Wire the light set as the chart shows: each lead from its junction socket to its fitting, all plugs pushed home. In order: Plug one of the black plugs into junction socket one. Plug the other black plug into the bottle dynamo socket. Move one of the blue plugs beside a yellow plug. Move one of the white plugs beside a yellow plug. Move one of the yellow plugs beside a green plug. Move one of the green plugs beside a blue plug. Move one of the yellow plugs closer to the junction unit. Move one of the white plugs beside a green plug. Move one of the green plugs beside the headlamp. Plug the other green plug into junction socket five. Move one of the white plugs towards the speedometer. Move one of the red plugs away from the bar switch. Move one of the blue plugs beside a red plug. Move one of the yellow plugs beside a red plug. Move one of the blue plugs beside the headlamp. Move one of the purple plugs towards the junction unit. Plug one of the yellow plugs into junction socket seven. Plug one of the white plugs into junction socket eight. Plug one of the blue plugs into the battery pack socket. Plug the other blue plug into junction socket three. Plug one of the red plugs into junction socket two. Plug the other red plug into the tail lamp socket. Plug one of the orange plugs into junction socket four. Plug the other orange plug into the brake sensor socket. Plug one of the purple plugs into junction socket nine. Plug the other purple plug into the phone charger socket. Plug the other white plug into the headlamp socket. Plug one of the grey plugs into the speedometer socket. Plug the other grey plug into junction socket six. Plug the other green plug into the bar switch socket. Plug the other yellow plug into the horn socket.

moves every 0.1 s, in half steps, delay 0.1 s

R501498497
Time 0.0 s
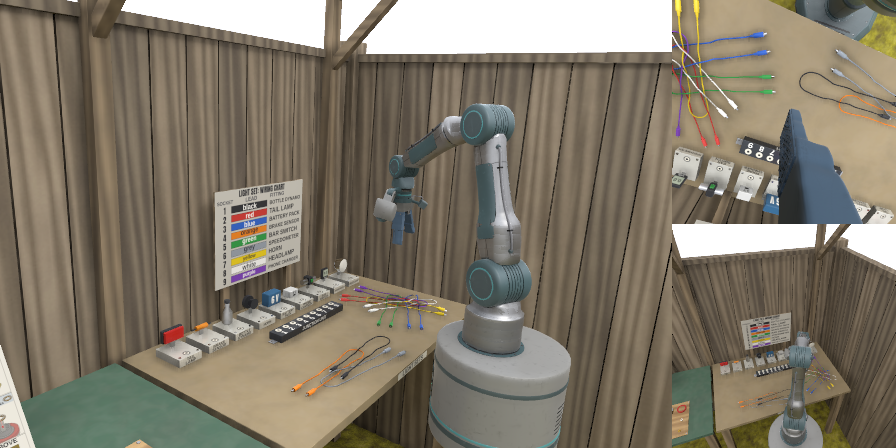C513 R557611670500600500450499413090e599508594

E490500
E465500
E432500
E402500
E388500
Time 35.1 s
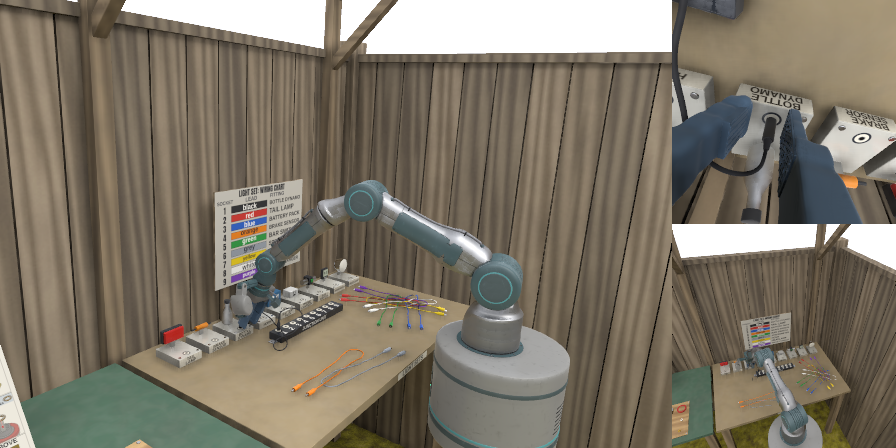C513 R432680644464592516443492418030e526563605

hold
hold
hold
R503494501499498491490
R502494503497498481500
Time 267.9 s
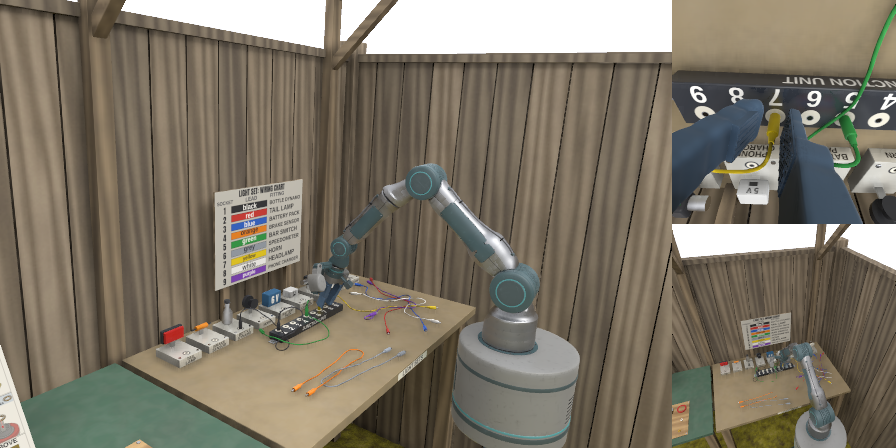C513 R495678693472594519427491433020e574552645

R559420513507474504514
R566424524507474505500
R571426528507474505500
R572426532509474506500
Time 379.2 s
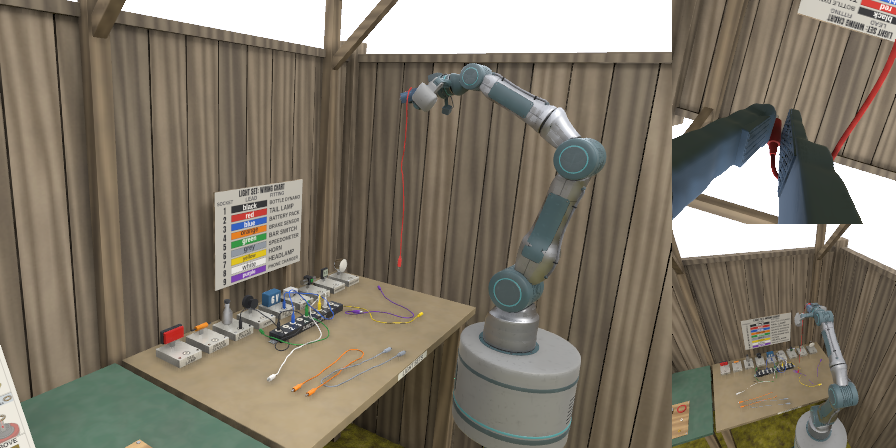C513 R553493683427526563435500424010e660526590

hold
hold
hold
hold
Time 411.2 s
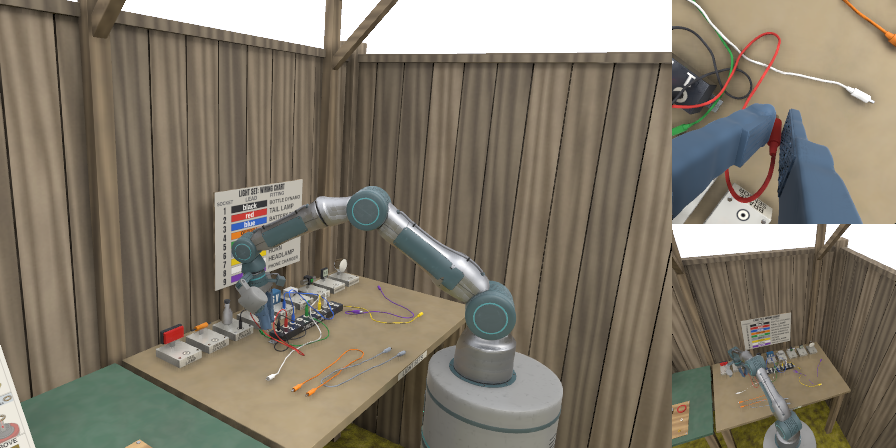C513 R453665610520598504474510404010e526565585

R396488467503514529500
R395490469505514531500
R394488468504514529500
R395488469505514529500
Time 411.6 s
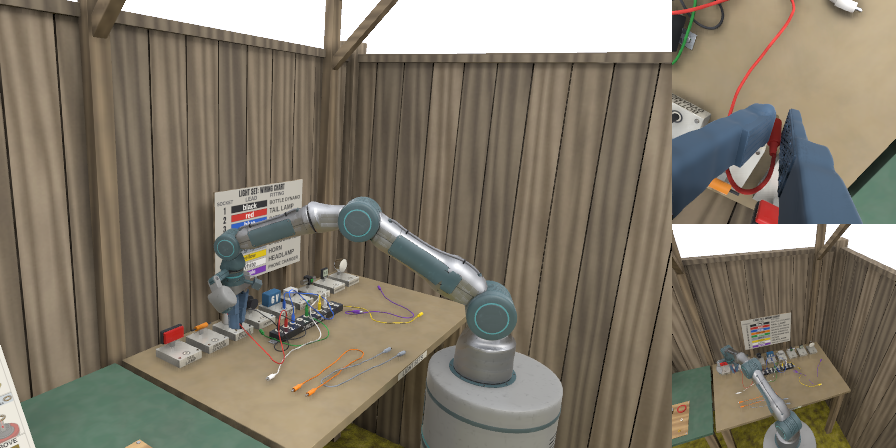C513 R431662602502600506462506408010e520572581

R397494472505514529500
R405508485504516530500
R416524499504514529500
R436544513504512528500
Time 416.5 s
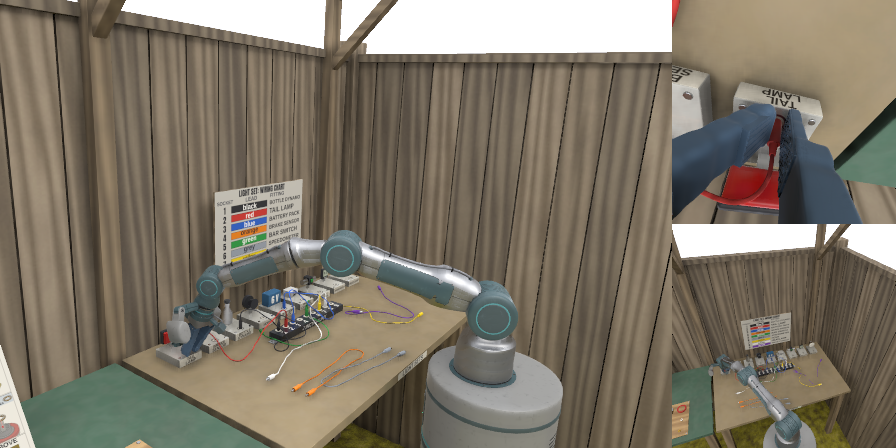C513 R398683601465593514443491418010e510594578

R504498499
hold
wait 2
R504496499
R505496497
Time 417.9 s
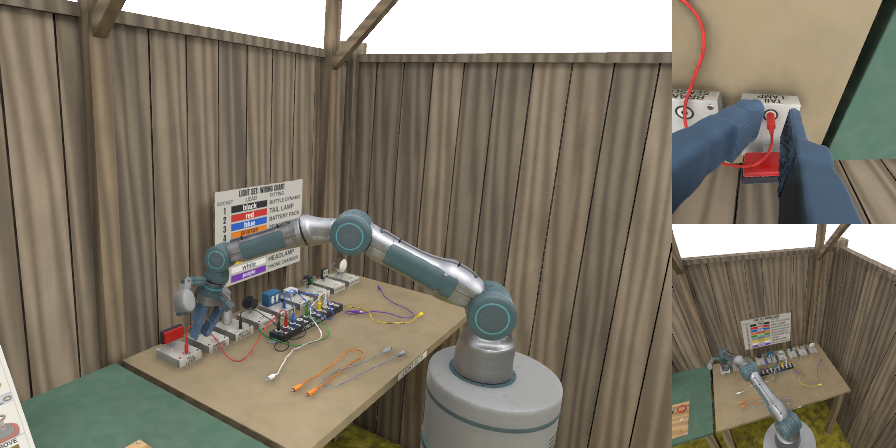C513 R407666596470595498432477430020e516580580

R574464477467520493500
R580472478466520494500
R584476478466520494500
R582478479468520494500
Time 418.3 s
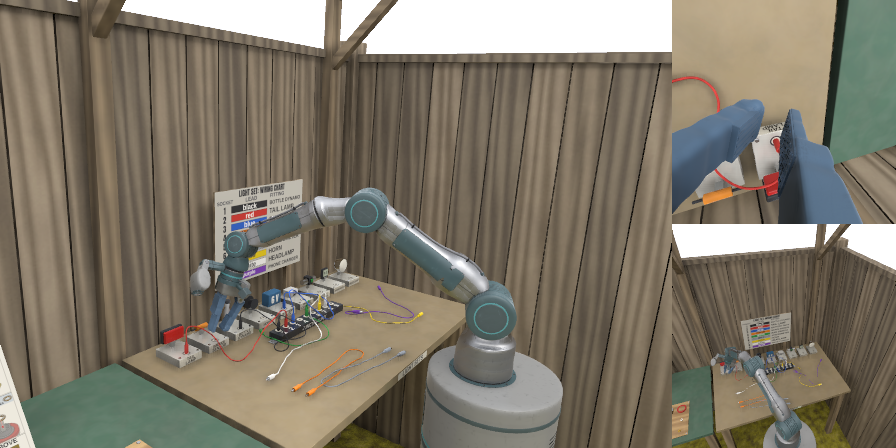C513 R422659591472594480422465448020e525565583

R583484479466520492500
R583488479466520493514
R584494480466520493500
R586498478466520493500
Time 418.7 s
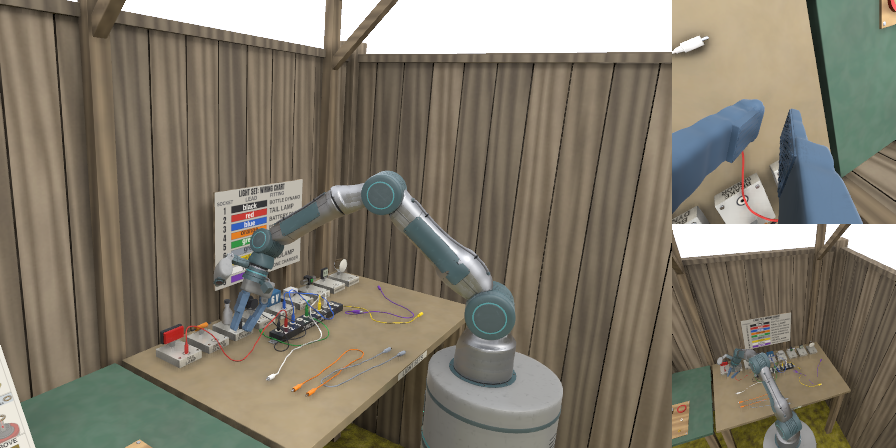C513 R439656586471588462414459470021e535554585

R584502476466518493500
R583504478468518494500
R585504478468520494500
R584502478468520493500
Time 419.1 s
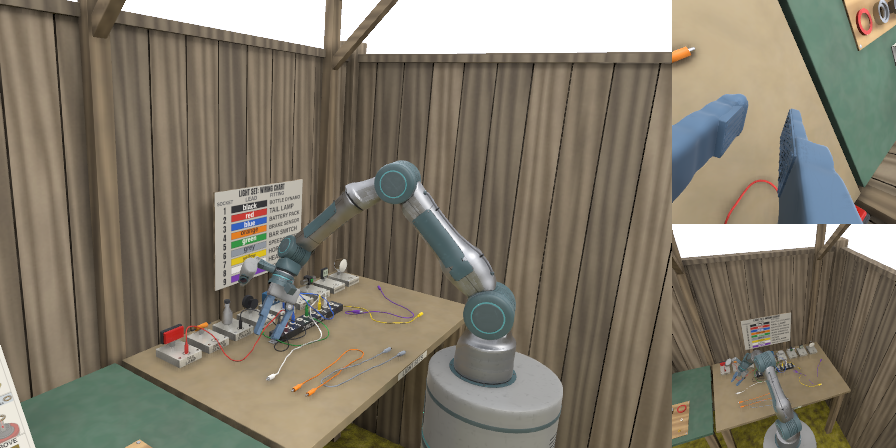C513 R456657581467578447410457493034e544547588

R580506478468520493500
R577516478467518493500
R574526479467518492500
R571534481467518493500
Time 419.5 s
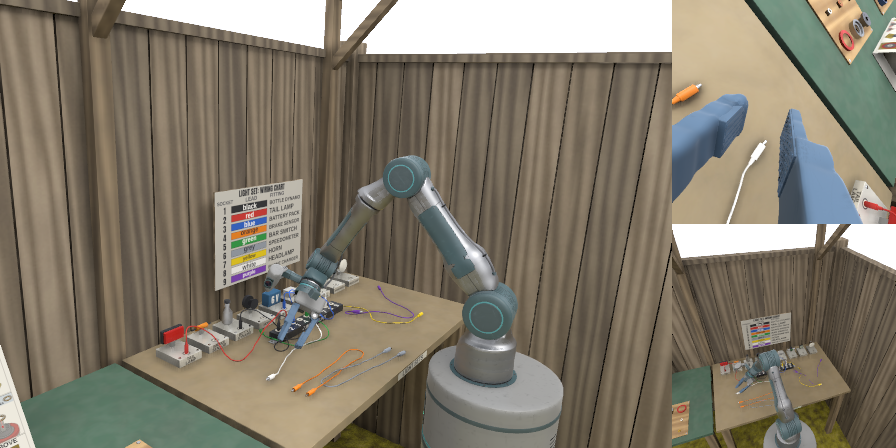C513 R472660577462565435409462516034e550543592

R569538481468520495500
R568540482467520494500
R566540483469518494500
R562538483471518494500
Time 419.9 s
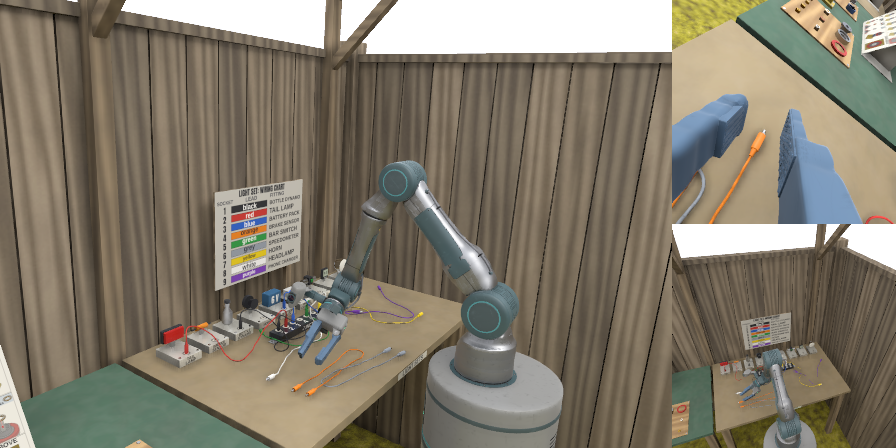C513 R486668573453550427412472538034e548548599

R550538485472516494500
R536540488475514494500
R521536492480512496500
R511526496487508498500
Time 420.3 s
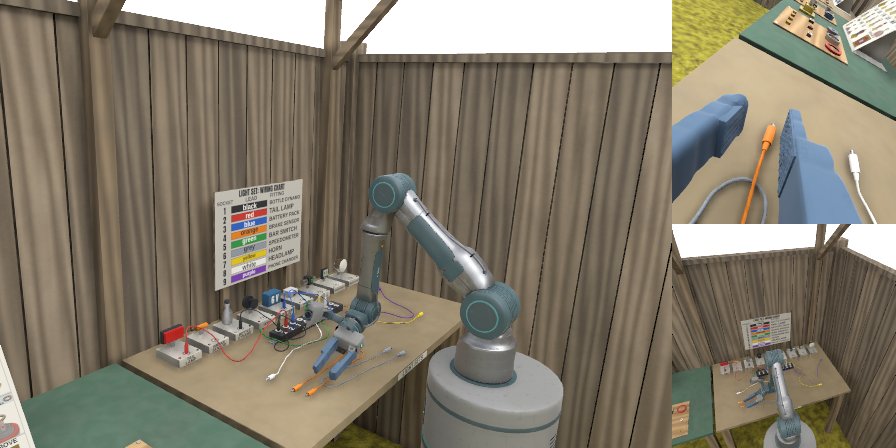C513 R495677571446538425416484552034e543558610

R504514498494504499500
hold
hold
hold
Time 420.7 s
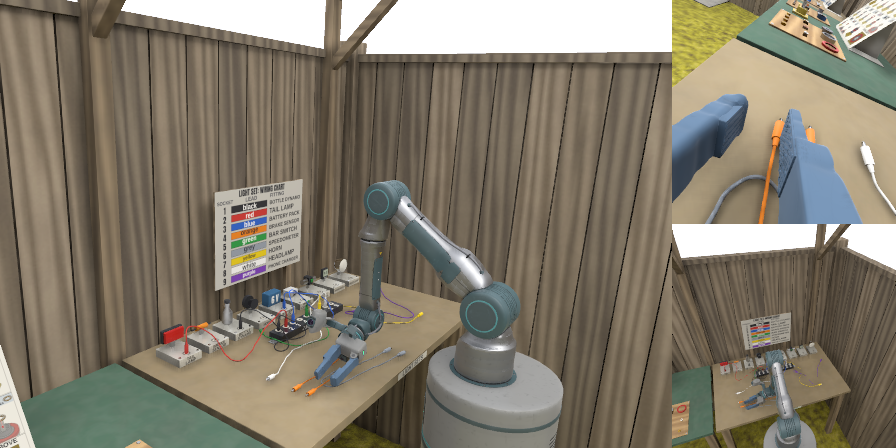C513 R496680571444535425418487555034e540564613

hold
hold
R501498498
R500498497
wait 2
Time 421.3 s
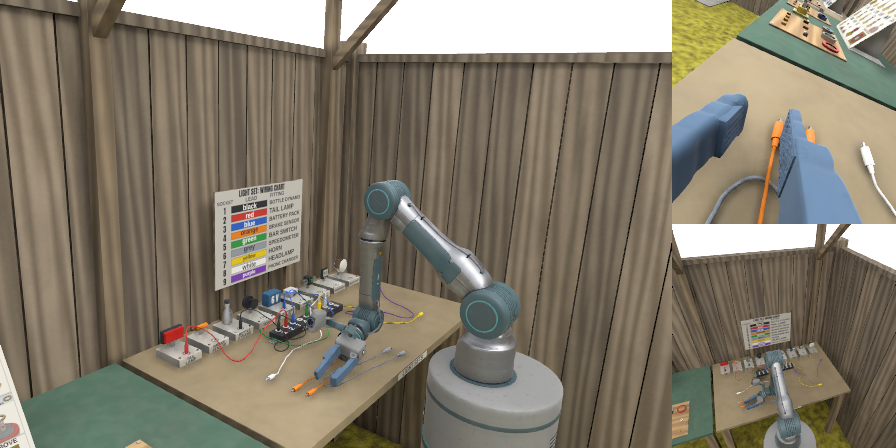C513 R495680571444535425418487555034e540563613

hold
R490506493500504500482
R479514485500508500500
R472520481500510500500
R474522481502508501500
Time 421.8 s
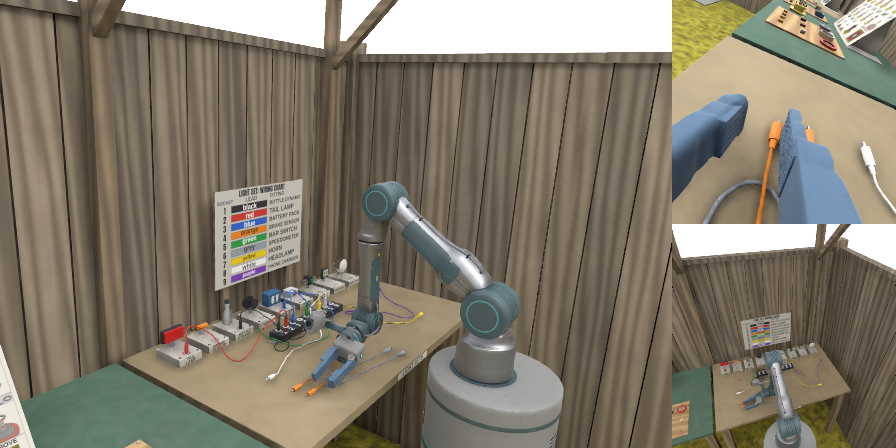C513 R493682569442535426419488557032e538565612

R483522486502506501500
R491522495
R498516499
R500510500
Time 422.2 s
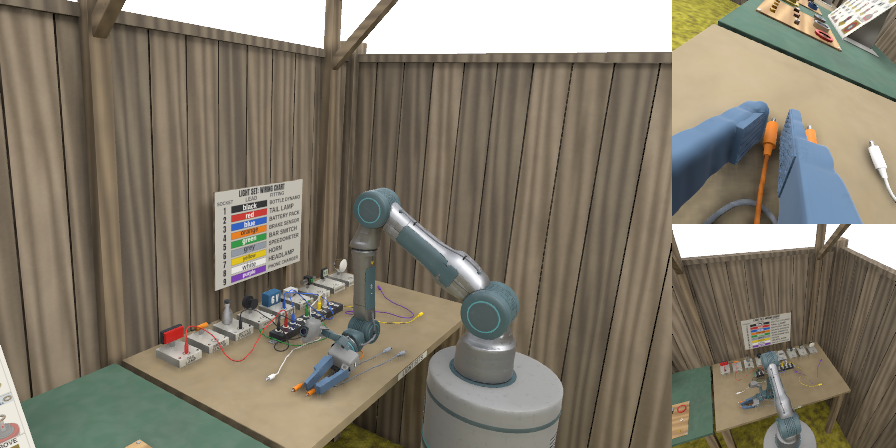C513 R489687567439535429422487561016e533570610

hold
R501504498500500500494
hold
hold
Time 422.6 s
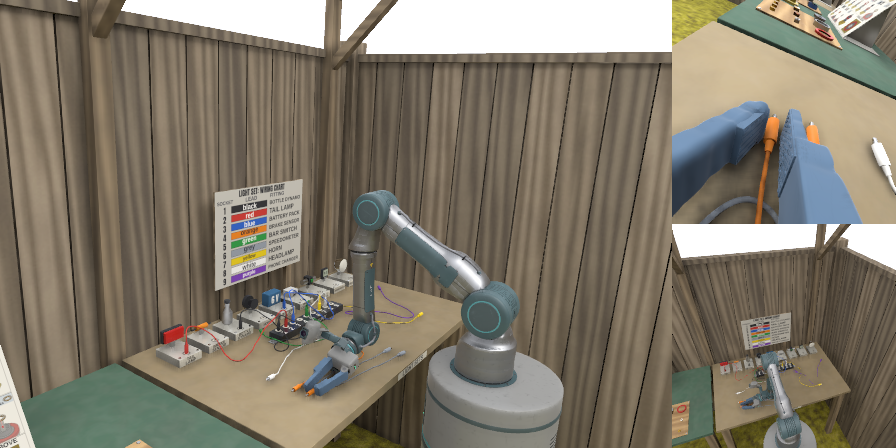C513 R489688567439534429422487561015e532571610

hold
R498502503503500499497
hold
hold
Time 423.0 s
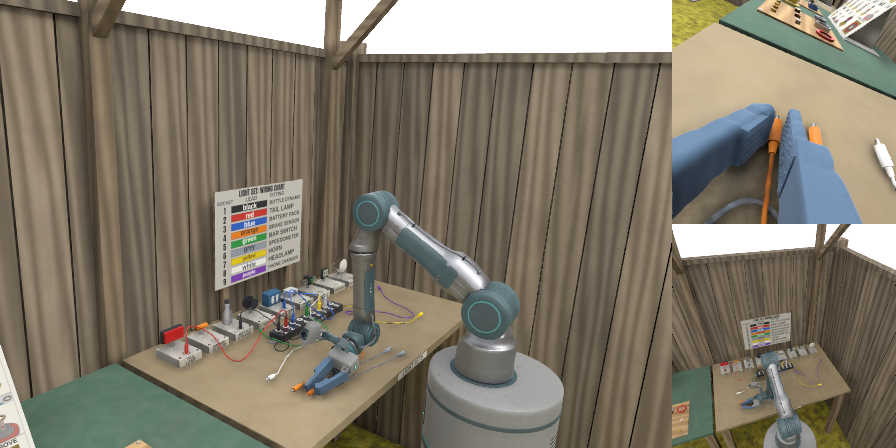C513 R489688566439534428421488560010e532571610

R499502502
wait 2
R500494500
R500484500
R505470499
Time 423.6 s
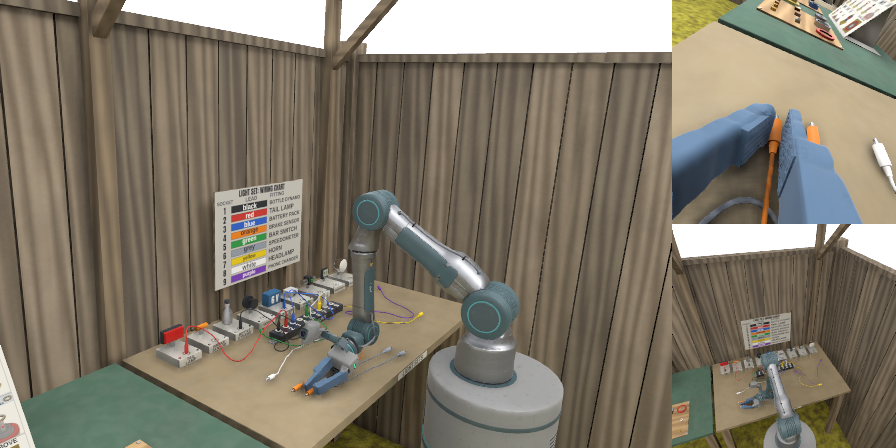C513 R488687567439535429421488561010e532571610

R508458498502500501500
R509438496506498501500
R510420494508494502495
R507402488511492501500
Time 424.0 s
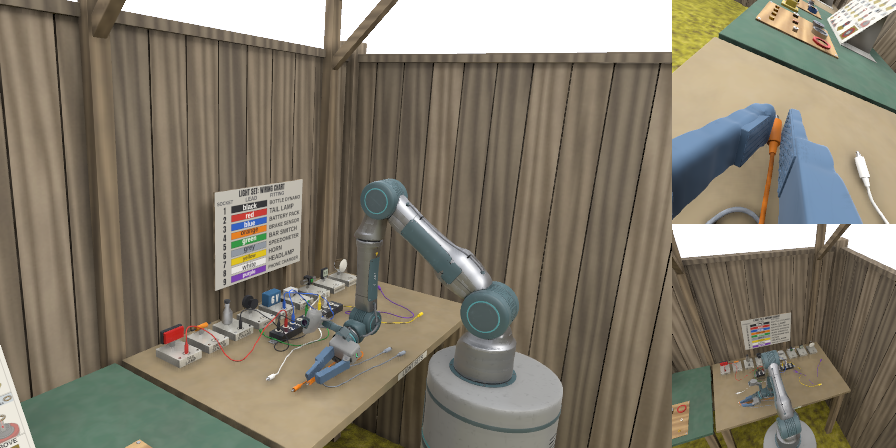C513 R490677566440537429421485560010e537562607

R500394482513492501500
R496390477514490503500
R493392477514490502500
R491392475514490503500
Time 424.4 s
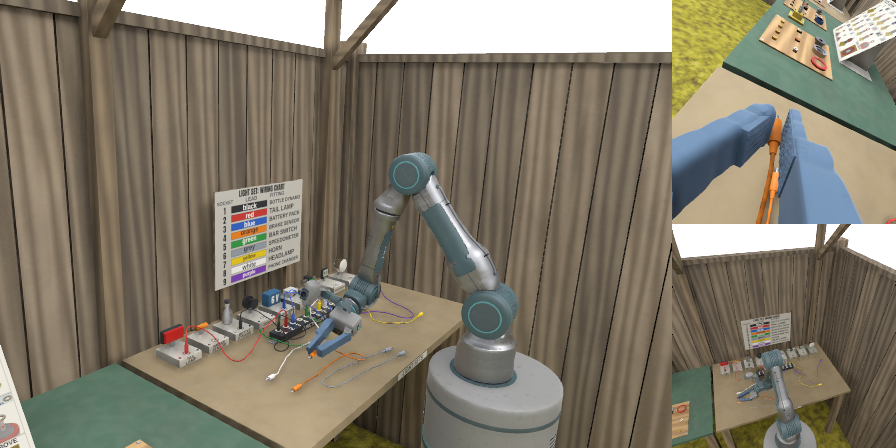C513 R490655562444543429418479553010e554541594

R492390476514490504500
R494390477514490503500
R494392476514490502500
R492390477514490503500
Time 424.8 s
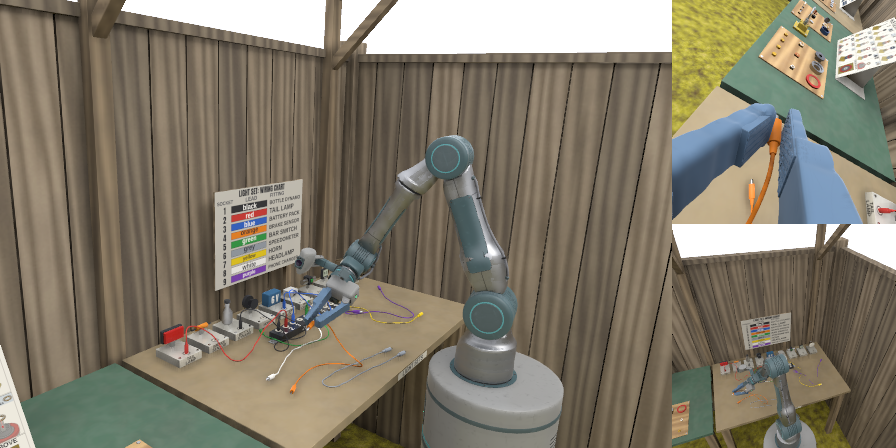C513 R488632557449550430414473544010e574528579

R492390477515490504500
R493390477513490503500
R492390475513492502500
R493390475514492503500
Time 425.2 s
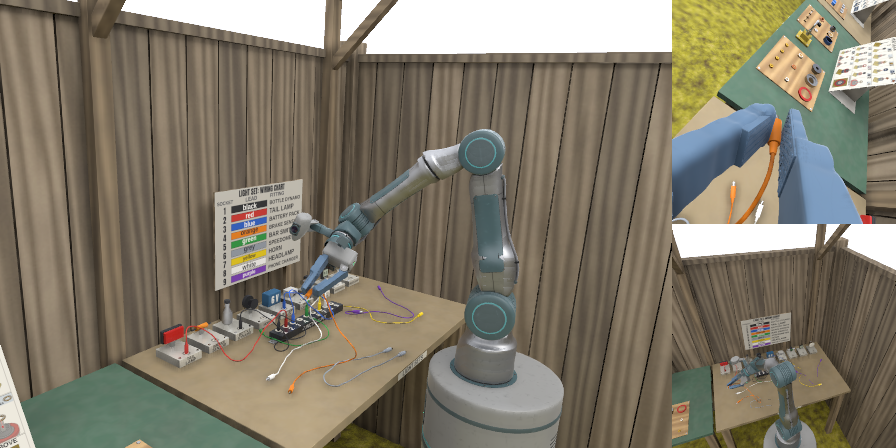C513 R486609552453557432412468534010e591523570

R494390476513490505500
R493390477513490503500
R492390477513490502500
R493390476514490504500
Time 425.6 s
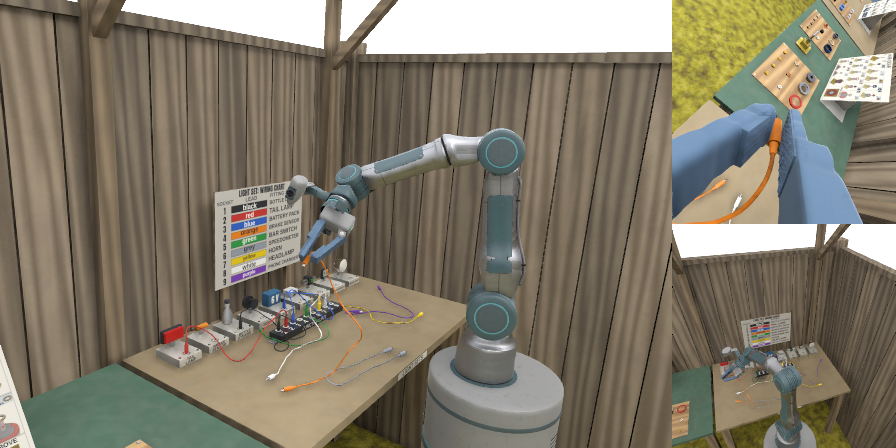C513 R484587547457563436410463524010e601522566

R494390475514490503500
R493390476514490503500
R492390476512490503500
R493390475512490503500
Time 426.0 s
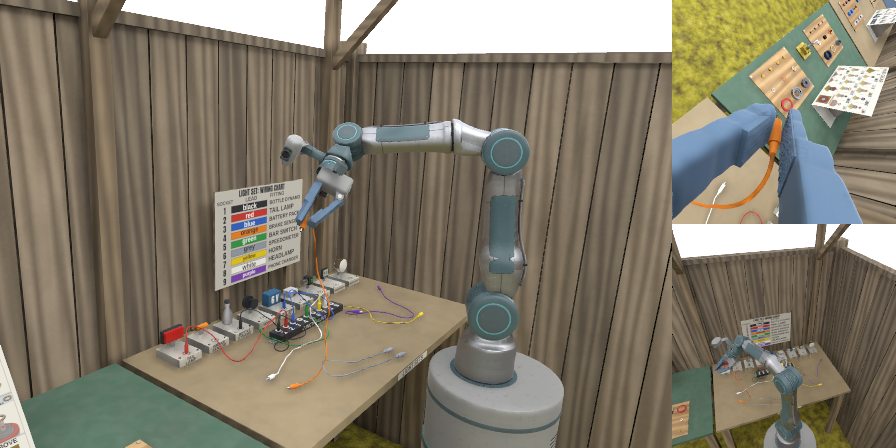C513 R483564542460570440409460513010e602522565

R493390475512492503500
R493390475513490503500
R495392478513490502500
R495408485514490504500
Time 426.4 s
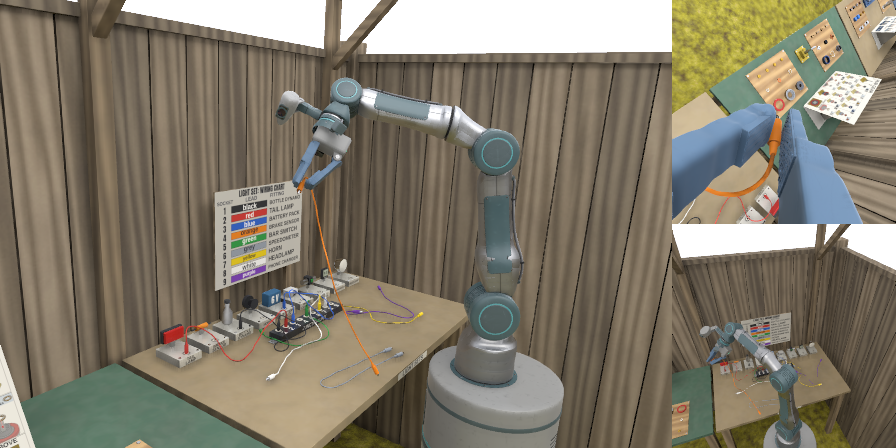C513 R481541537463575445409458503010e596522565

R497428494511490503500
R500458500507494502500
hold
hold
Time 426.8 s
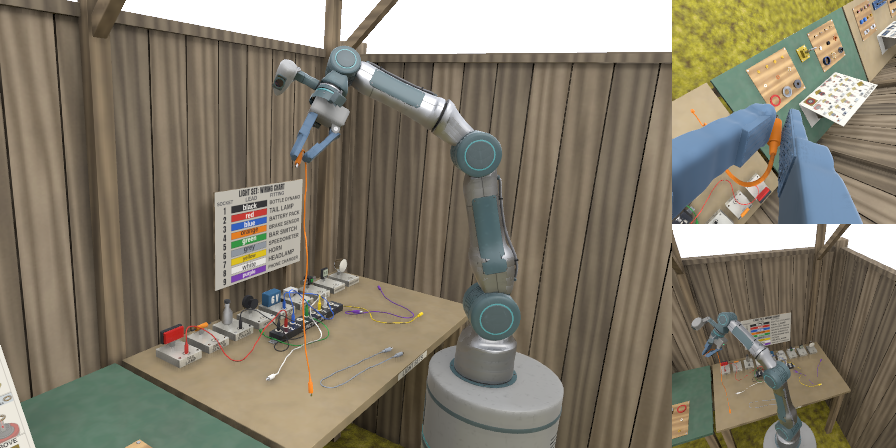C513 R480529536465579449410457495010e586524565

hold
hold
hold
hold
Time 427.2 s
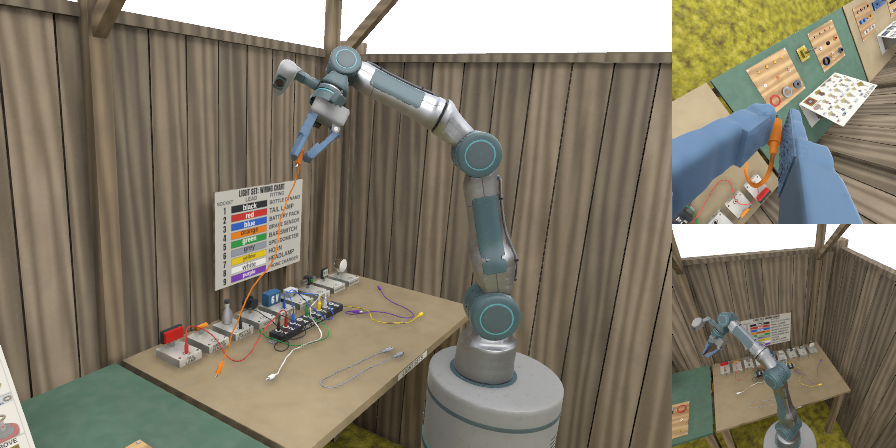C513 R480529536465579449410457495010e586524565

R504498502
hold
hold
hold
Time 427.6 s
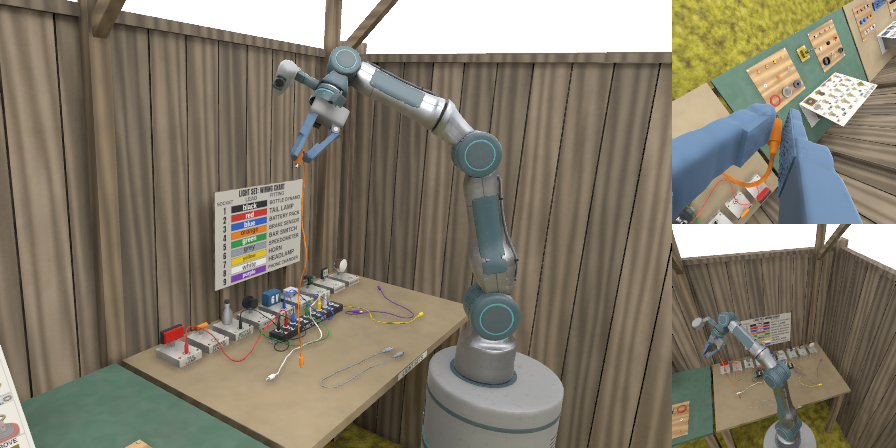C513 R480529536465579449410457495010e586524565

hold
hold
hold
R506516527506496503500
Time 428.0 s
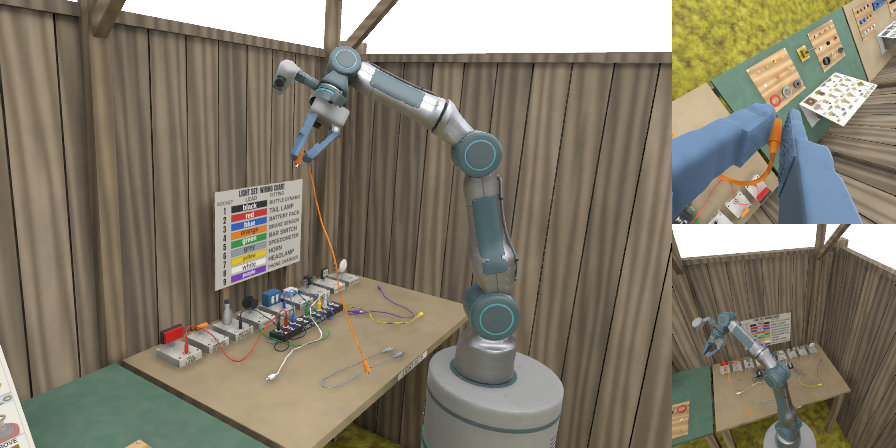C513 R480529536465579449410457495010e586524565

R508536553511492503500
R510558573514490501500
R509572578517490501500
R508580580515490502500
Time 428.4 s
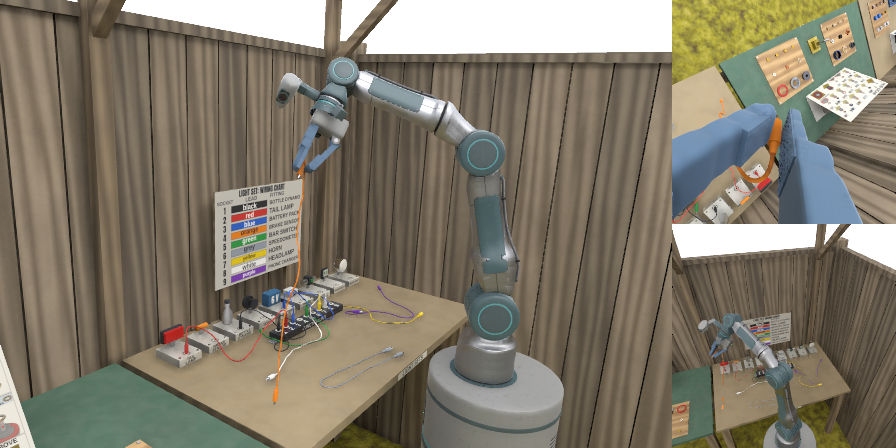C513 R481538547466582453411456487010e588523566

R509580581515492502500
R509578581517492501500
R508578582517492501500
R507580581517490501500
